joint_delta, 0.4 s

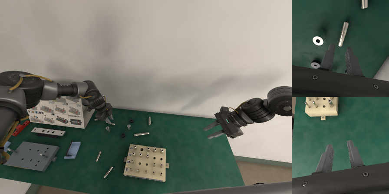R joints 101 79 -120 127 -48 15 -133, 350 -330 210, 0 58 -82, 100 0 0, 30. L joints 86 22 -125 78 -47 12 -141, 556 204 57, -6 -16 -98, 94 -34 0, 24. Torso joints 851. Base. Camera 129 -7 727, 68 -5 -73, -8 -100 0

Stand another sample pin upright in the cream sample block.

R500500500501500500500500 L453474491444526498481500 B500500500
